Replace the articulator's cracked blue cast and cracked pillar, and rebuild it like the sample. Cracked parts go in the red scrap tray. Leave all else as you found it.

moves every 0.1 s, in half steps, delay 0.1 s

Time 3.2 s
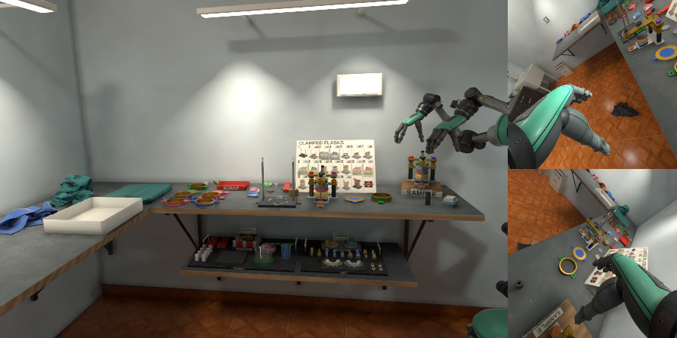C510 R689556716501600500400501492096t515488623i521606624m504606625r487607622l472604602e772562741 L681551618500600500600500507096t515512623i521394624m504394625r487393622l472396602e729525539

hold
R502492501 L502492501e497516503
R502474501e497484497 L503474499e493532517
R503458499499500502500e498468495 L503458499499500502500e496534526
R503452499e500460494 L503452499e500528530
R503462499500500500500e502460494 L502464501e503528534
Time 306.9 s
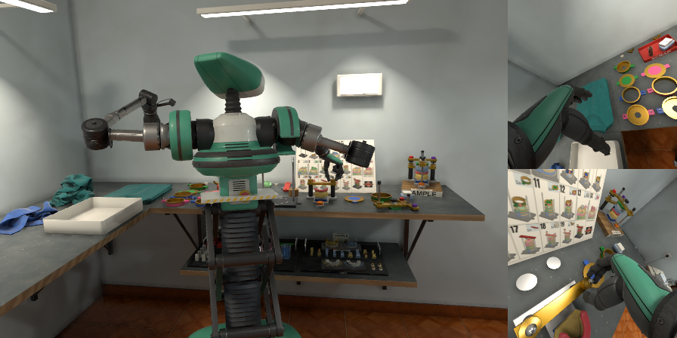C510 R594599711499600500592501538027t515526624i525571626m506565624r490543557l478541552e602556622 L385541702500600500515500401096t515512623i521394624m504394625r487393622l472396602e353526608

R503494497501380498500i499499500m500502501r500499504e466496408
R503498499502384501500i500497500r500501504l501498504
R502500501502390501500r500500502
R504500502502394501500r500500502l501499503e502492496
R504498502502396501500e499530523
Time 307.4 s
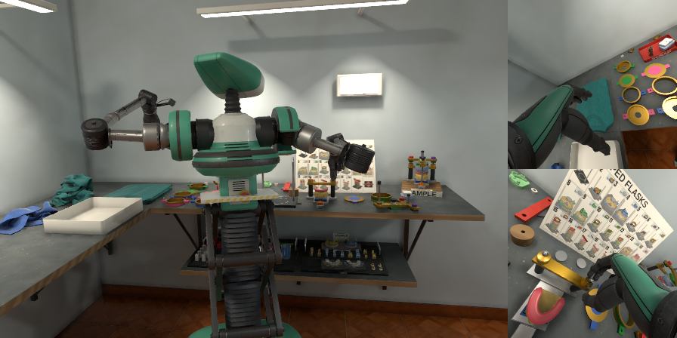C510 R595597710501600499517501599034t515523624i524571625m506571625r490542564l478539558e596555603 L385541702500600500515500401096t515512623i521394624m504394625r487393622l472396602e353526608

R501498503501394503500r500499501e503548551
R498498504501386503500r500499501l500500501
R500498504502382501500
R502498505502380501500
R500500504500380500500
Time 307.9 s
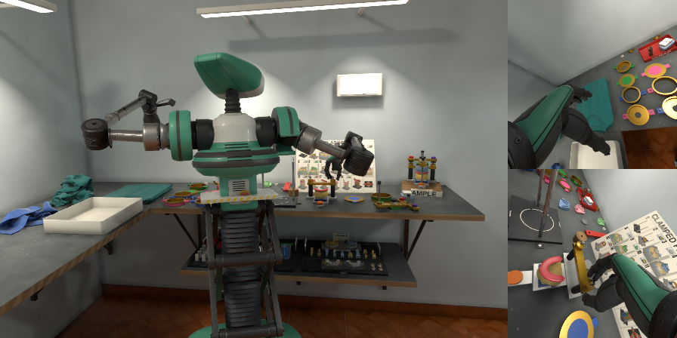C510 R595597711500600500430500571033t515523624i524571625m506571625r490540566l479539560e599559615 L385541702500600500515500401096t515512623i521394624m504394625r487393622l472396602e353526608

R500500504498380499500e535434605
R498500504501382498500
R498500504500382500500
R498502504500382500500
R498504504501382498500
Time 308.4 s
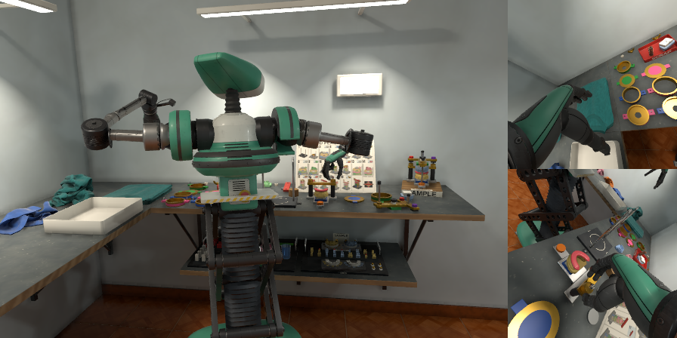C510 R595598712500600500403500475033t515523624i524571625m506571625r490540566l479539560e606544640 L385541702500600500515500401096t515512623i521394624m504394625r487393622l472396602e353526608

R497508501501388498500
R494514498500402500500e485448559
R495516496500426500500e489474537
R499512497500462500500e498492516
R500502500500488500500e500496506
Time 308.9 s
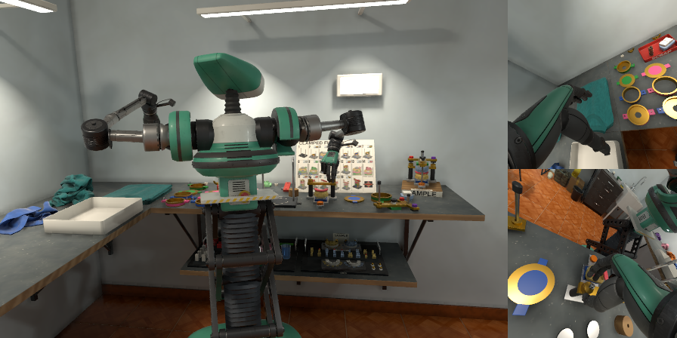C510 R595600712500600500458500409034t515522624i524571625m506571625r490540566l479539560e604527658 L385542703500600500515500401096t515512623i521394624m504394625r487393622l472396602e352527608

hold
hold
R497500501t500503500i500497500m500498500
R496500505t500501500i500495500m500495500
Ri500495500m500495500
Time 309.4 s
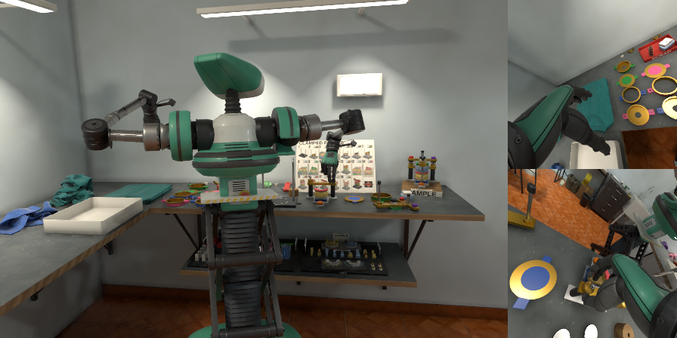C510 R595600712500600500463500407033t515522624i524570625m506571625r490540566l479539560e603526659 L385541702500600500515500401096t515512623i521394624m504394625r487393622l472396602e353526608

Ri500494500m500495500
Ri500495500m500495500
R501500498500504500500t500505499i500498499m500498499
R502500501500522500500t501512497i499496498m500496498r500500498l500501498
R504500502500544500500t500501500i500499500m500499500r500500501l501500500
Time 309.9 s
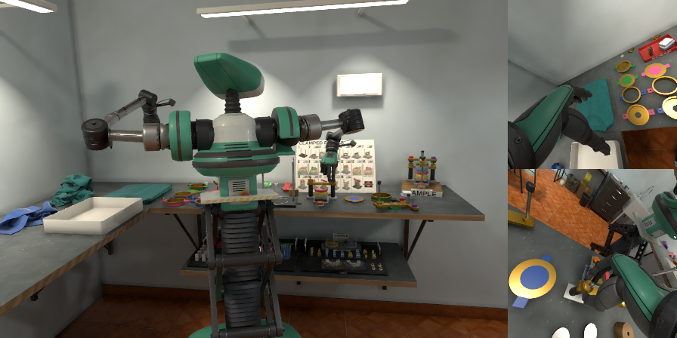C510 R594600712500600500462500407024t515524624i524562625m506563625r490540566l479539560e603526660 L385541702500600500515500401096t515512623i521394624m504394625r487393622l472396602e353526608

R504500500499574502500t501507499i500496500m500497500r500500499l500500499
R505498498501596503500t502513497i499492498m500494498r500501498l500500498
R507498499502608501500r500500497l501500497e517572421
R505500498500610500500t503514496i498492497m500494497r500500497l501501497
R506498496500612500500t504515496i498491497m499493497r500500497l501501498
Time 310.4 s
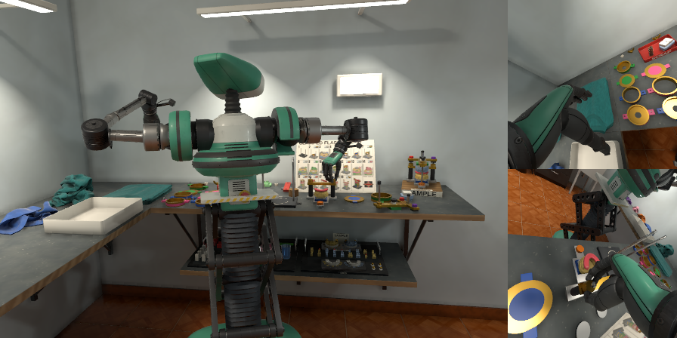C510 R595601713500600500414500450018t513528624i524561625m506561624r490541563l479539557e606536648 L385541703500600500515500401096t515512623i521394624m504394625r487393622l472396602e353526608

R503498497500612500500t504517495i498489496m499491496l500500498e487584400
R504498495500612500500r500500497l500500498
R502498494500610500500t505516495l500500498e472556400
R500498494500610500500m500492497r500501497l500501498
R500498494500610500500
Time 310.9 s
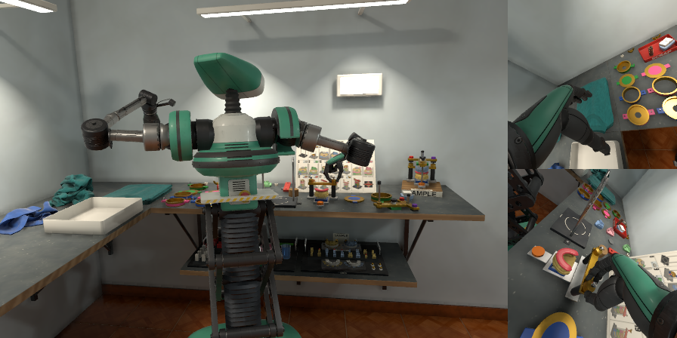C510 R596601712500600500410500543017t513529623i524561625m506561624r490540559l479540554e603555624 L385541703500600500515500401096t515512623i521394624m504394625r487393622l472396602e353526608

R499500493500612500500e456538417
R498500495500612500500r499501498l500501498e455538432
R495500496500612500500
R495500496501610498500
R493500497499610497500
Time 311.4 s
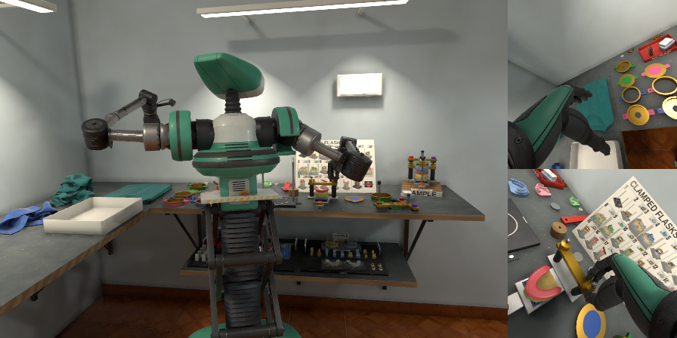C510 R596601712499600500484500599017t513529623i524561625m506561624r490542556l478541551e594564606 L385541703500600500515500401096t515512623i521394624m504394625r487393622l472396602e353526608

R493500497498610499500
R491500501500612500500
R490500503500612500500
R490500503500610500500e529506588
R492500503498608499500e533496604
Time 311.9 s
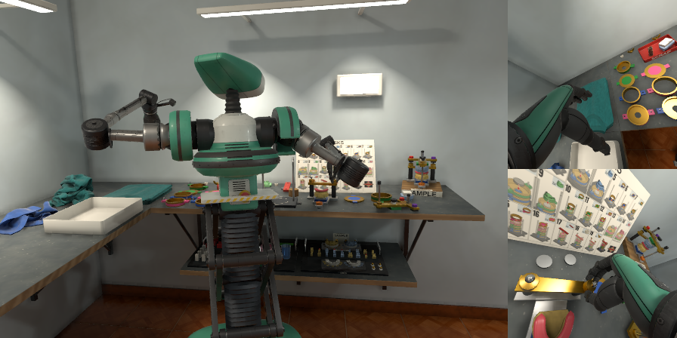C510 R595601711499600501572500569017t513529623i524561625m506561625r490542556l478542551e592570611 L386541702499600500515500401096t515512623i521394624m504394625r487393622l472396602e353526608

R497498501496594498500
R498500504497578501500e525478586
R498500504497568501500e551414577
R498498504498566499500e559370576
R498500504496564498500t506516495i498488496r500501500e544372577
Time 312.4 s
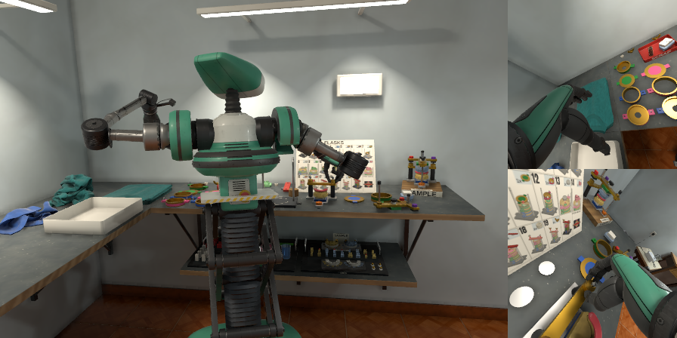C510 R595601712499600501600501499017t513529623i524561625m506561625r490542556l478542551e600564633 L385541702500600500515500401096t515512623i521394624m504394625r487393622l472396602e353526608

R500498504497548501500e520416556
hold
hold
R500498500500500500500
hold
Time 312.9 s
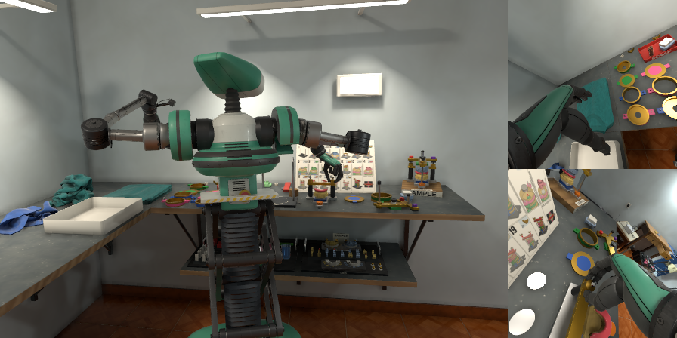C510 R595601712500600500594500466017t515529623i524562625m506561624r490543556l478542551e606546644 L385541702500600500515500401096t515512623i521394624m504394625r487393622l472396602e353526608

hold
Rt502510497i498492497m500495498
R497498501500492500500t500502500i500498500m500499500e503488499
R495498502500468500500t500499500i500501500m500501500e502502479
R493496501500442500500t500499500i500501500m500502500
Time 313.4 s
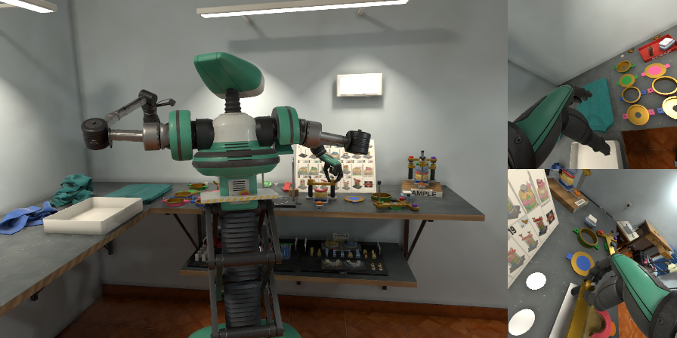C510 R595601712500600501594500467018t515529623i524562625m506561625r490543556l478542551e606546643 L385541702500600500515500401096t515512623i521394624m504394625r487393622l472396602e353526608

R494492500500412500500t500498500i500501500m500502500
R494486498501392498500t500497500i500501499m500501499
R498484495502382496500t500495500i499505499m500506499r500499502l500499501
R500484496502380496500i499505499m501506499r500498504l501498505e462526376
R500488496502378496500t500497501i499505500m501506500r500499503l500499504e461508389
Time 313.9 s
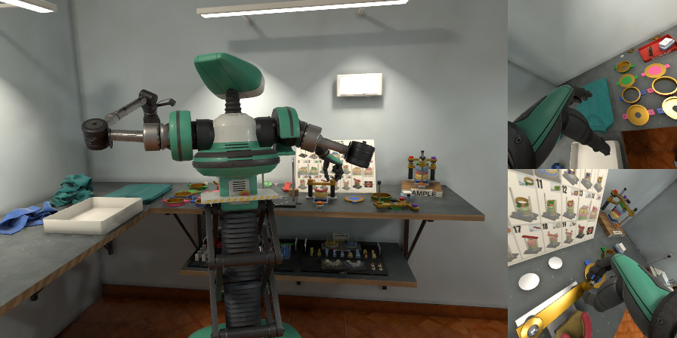C510 R594599712498600500592502539027t515526624i524568625m505567625r490543556l478541551e602557622 L385541702500600500515500401096t515512623i521394624m504394625r487393622l472396602e353526608

R503492497502378496500i500502500m501503501r500499506l501498504e467494411
R505496498502382496500i500500501m500500501l500499504e479484440
R504498500503388497500i500499500r500499505l501499504
R504498502503392499500r500500502e500496496
R506498502503394499500r500500502e498536527
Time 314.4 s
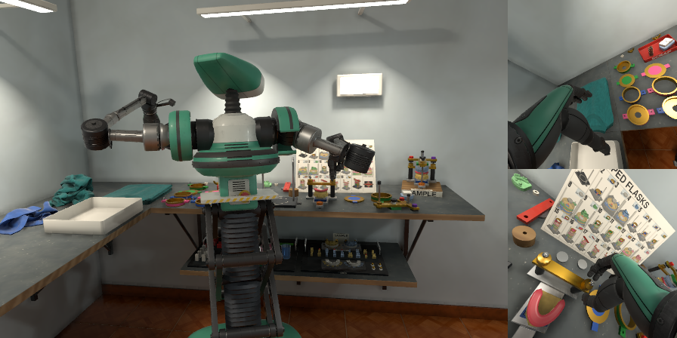C510 R594598711500600499516501599034t515522624i524572626m506571625r490540564l478539558e596555603 L385541702500600500515500401096t515512623i521394624m504394625r487393622l472396602e353526608

R504496502503390499500l500500501e504546554
R501500503502384501500
R501498503500382500500
R502498505500380500500
R500498504501380498500
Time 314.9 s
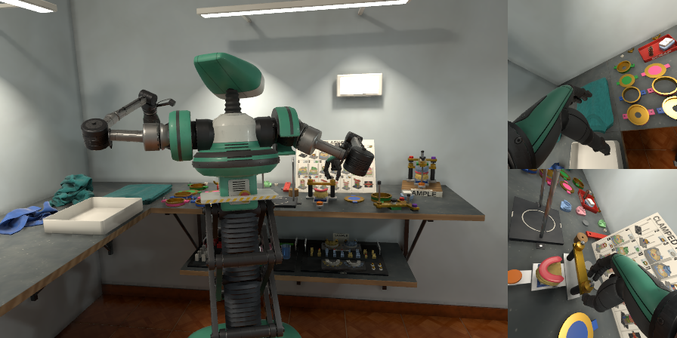C510 R595598711500600500428500569033t515522624i523571625m506571625r490541566l478539559e600559616 L385541702500600500515500401096t515512623i521394624m504394625r487393622l472396602e353526608

R500498504501382498500e534432602
R500500504500382500500
R498500504500382500500
R498502504500382500500
R497504501501382498500
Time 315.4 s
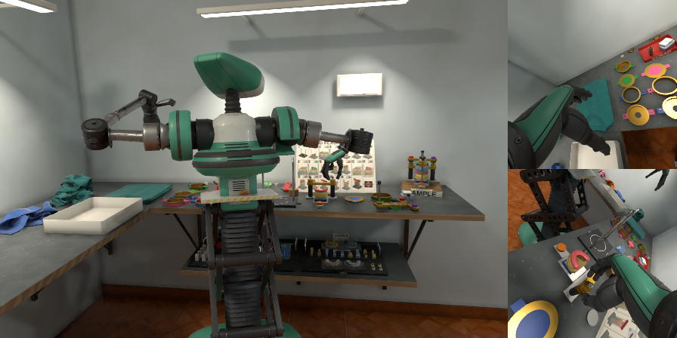C510 R595598712500600500404500473033t515522624i523571625m506571625r490541566l478539560e606543642 L385541702500600500515500401096t515512623i521394624m504394625r487393622l472396602e353526608

R497510501501390498500
R494516498500402500500e485450559
R496516498499430502500e489474537
R498510499499466502500
R500502500500490500500
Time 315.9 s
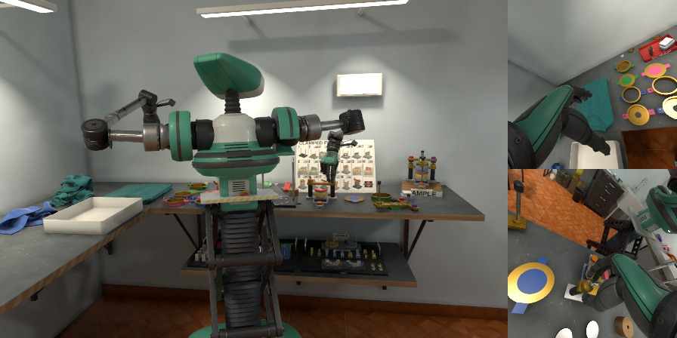C510 R594600712500600500459500409033t515522624i523571625m506571625r490541566l478539560e603526659 L385542702500600500515500401096t515512623i521394624m504394625r487393622l472396602e352526608

hold
hold
R502498501t500503500i500498500m500497500
R503498499t500505500i500492500m500495500
R503498499t500505500i500491500m500495500
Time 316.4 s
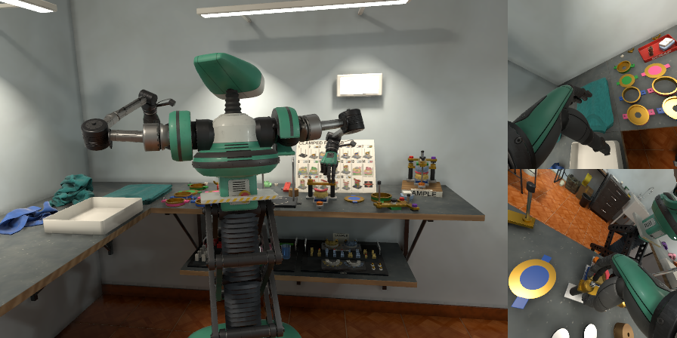C510 R595601712500600500463500407033t515523624i523571625m506571625r490541566l478539560e603526660 L385541702500600500515500401096t515512623i521394624m504394625r487393622l472396602e353526608

Rt500505500i500496500m500495500
Rt500501500i500499500m500497500
R500500500502504501500t500506499i500499500m500498499
R502500501502520501500t501511497i499496499m500496498r500500497l501501498
R504500502500542500500t501514496i499494498m500496498
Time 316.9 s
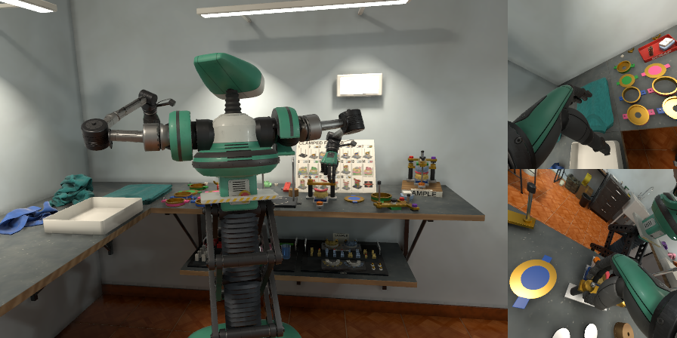C510 R595600712500600500462500407022t515527625i524564625m506564625r490541566l478539560e603526659 L385541703500600500515500401096t515512623i521394624m504394625r487393622l472396602e353526608

R506500500500570500500t501510497i499496499m500497499r500500497l501501497
R506500500500590500500t503511497i499495498m500496498r500500497l501500497
R505500498500602500500t503512497i499493498m500494498e516566429
R505500498500604500500t504514496i499491497m500493497r500500497l500500498
R506500496500604500500t504515495i499490497m499492497r500500497l500500498e499584407
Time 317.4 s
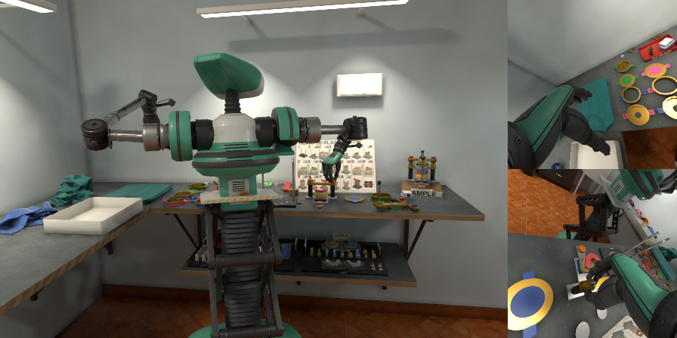C510 R595601713500600500416500446018t514531624i523564625m506564625r490541561l479539556e606535650 L385541702500600500515500401096t515512623i521394624m504394625r487393622l472396602e352526608

R503498497502602501500t504516495m499491497l500500498
R502498496500590500500r500501497l500501498e486564419
R502498496500570500500i498489497l500501498
R501498498500540500500
R501498498502516501500
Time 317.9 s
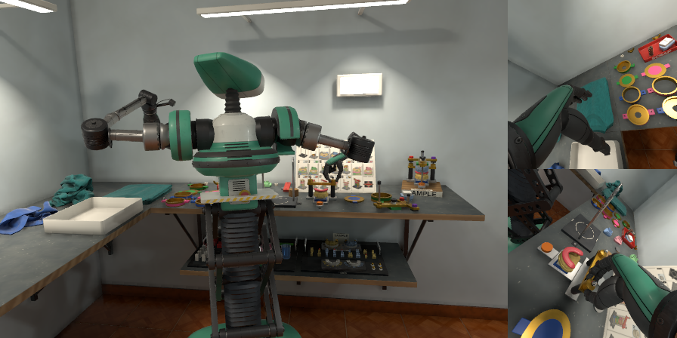C510 R596601712500600500402500522017t514531624i523564625m506563625r490541557l479540552e605552630 L385541702500600500515500401096t515512623i521394624m504394625r487393622l472396602e353526608

Rm500492496r500501499l500501499
hold
hold
R501498498500518500500t505523491i498486495m500489495r499501499
R501498498500536500500t505525490i498485494m500488494
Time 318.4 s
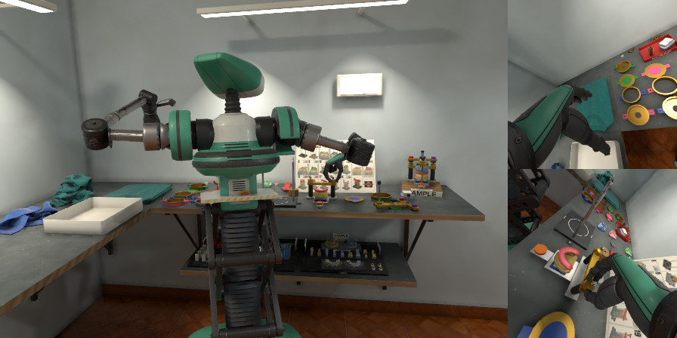C510 R596601712500600500404500529017t514531624i523564625m506563624r490542556l478541551e604554627 L385541703500600500515500401096t515512623i521394624m504394625r487393622l472396602e353526608

R502498496500550500500t505527489i498482493m500486494e486518455
R502498496500558500500i498482494
R502498496500562500500
R499498497500560500500
R500498500500486500500
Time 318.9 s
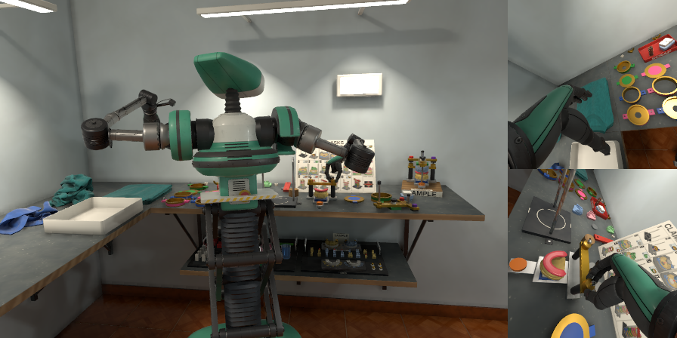C510 R596601712500600500428499569016t515532623i523564625m507563624r490543556l478542551e600558617 L385541703500600500515500401096t515512623i521394624m504394625r487393622l472396602e353526608

hold
hold
hold
hold
R501498498501512498500t501526490m499489495
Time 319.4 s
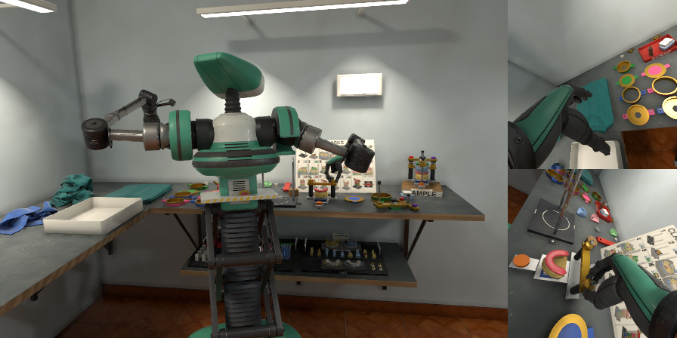C510 R596601712499600500420499560016t517531624i523564625m506561624r490543556l478542551e601558619 L385541702500600500515500401096t515512623i521394624m504394625r487393622l472396602e353526608

R501498498501526498500
R500498500501540498500e488506467
R500498500500546500500t501524491i498484494
R500498500500548500500m500490496
R500500500500548500500t501523492m500491496
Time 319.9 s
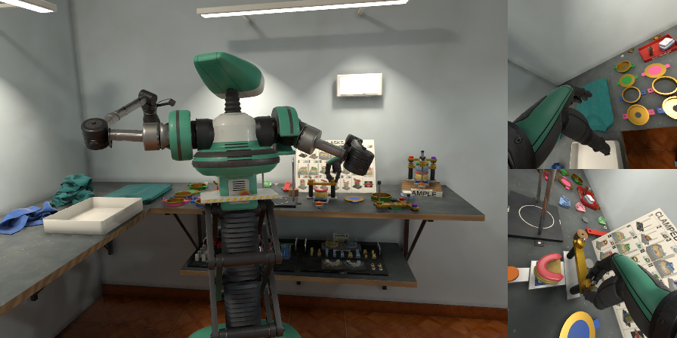C510 R596601712500600500440500580016t516531624i524563625m506561624r490543556l478542551e599559613 L385541702500600500515500401096t515512623i521394624m504394625r487393622l472396602e353526608

R500500500500548500500i498486495
R500498500500546500500t501522492
R500498500500530500500
Rt502521493i498487496
Rt502522492
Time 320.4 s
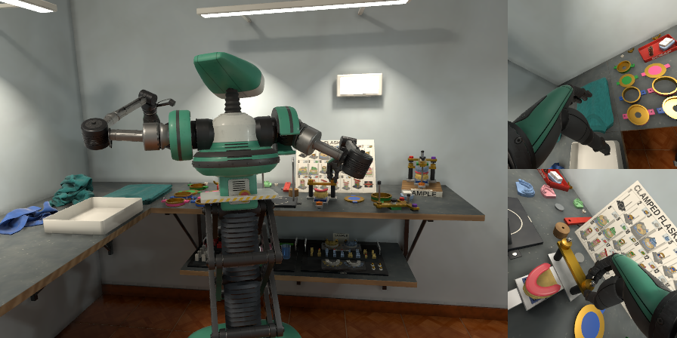C510 R595601712501600500471500596016t515530624i524563625m506561624r490543556l478542551e595561607 L385541702500600500515500401096t515512623i521394624m504394625r487393622l472396602e353526608

hold
hold
R500500500500516500500t502521493m499492497e489518495
R500500500500534500500
R500500500502548501500t503520494i497488496
R500500500500554500500
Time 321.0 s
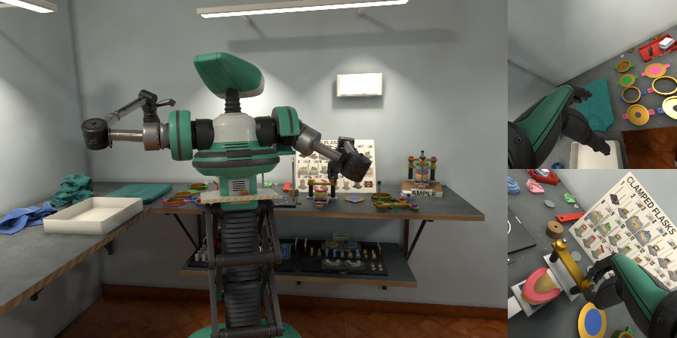C510 R595601712501600500485500599016t514530624i525562625m506561624r490543556l478542551e594564606 L385541702500600500515500401096t515512623i521394624m504394625r487393622l472396602e353526608

R500500500500558500500
R500500500500560500500t503519494i498489496m500494497
R500500500502560501500t502518494
R500500500500560500500t502517494
R499500502500558500500t503519494
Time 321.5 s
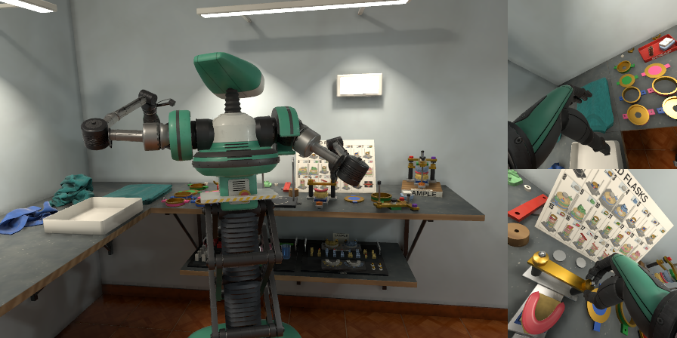C510 R595601711500600501535499594017t515530624i524562625m506561624r490543556l478542551e591567604 L385541702500600500515500401096t515512623i521394624m504394625r487393622l472396602e353526608

R501500503500558500500t503522492i498487495m500492496
R501500503502560501500t504527489i497485494m500490495
R501498503500560500500t505529489i497485494m500489495
R501498503500560500500e521496548
R501498503499558502500
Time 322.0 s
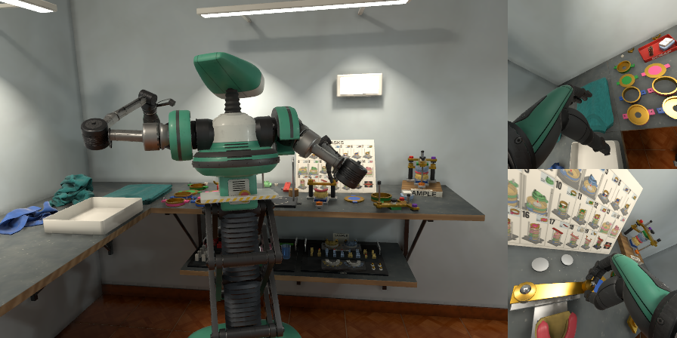C510 R595601711501600500576499564016t513530624i524562625m507561624r490543556l478542551e591571612 L385541702500600500515500401096t515512623i521394624m504394625r487393622l472396602e353526608

R499500502499558502500t507529489
R499500502500560500500t507527490i498486495m499490496e514500560
R499500502500560500500t508525491i498487495m499490496
R499500502499556502500t508524491m499491496e510498560
R500500500500486500500t509524492i497488496e499498487
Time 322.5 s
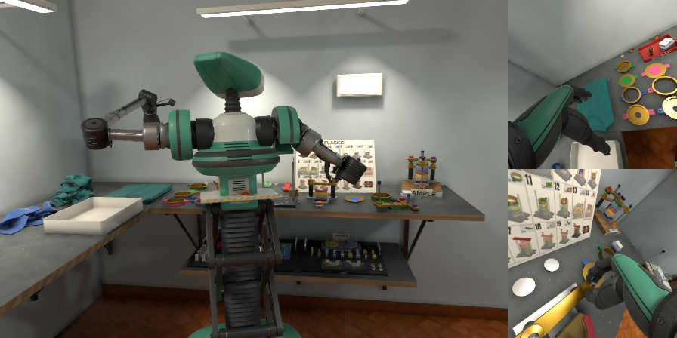C510 R595601712501600501598499519016t511530624i524561625m507562624r490543556l478542551e595571625 L385541702500600500515500401096t515512623i521394624m504394625r487393622l472396602e353525608

Rt510524492m499490496
hold
hold
hold
R501500503497514501500t507521493m500492497
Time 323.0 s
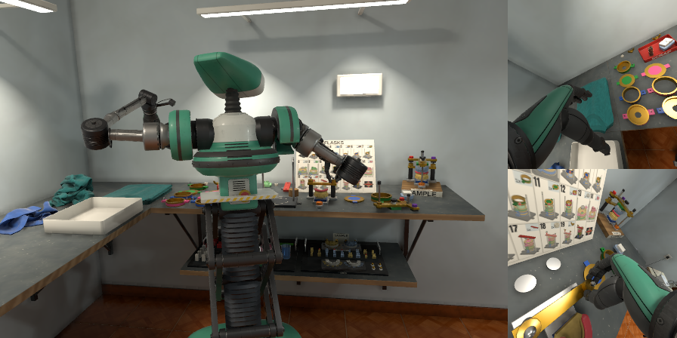C510 R595601712501600501596499530016t514530624i523563625m506561624r490543556l478542551e595571624 L385541702500600500515500401096t515512623i521394624m504394625r487393622l472396602e353526608

R501500503497528501500t507520493i498487495
R501500503497540501500
R501500503499546502500t508519494i498488496m500493497e529460546
R499500502500548500500t508520494m499492497e555404551
R500500500498546499500t510523492i498488496m499490496e557382551
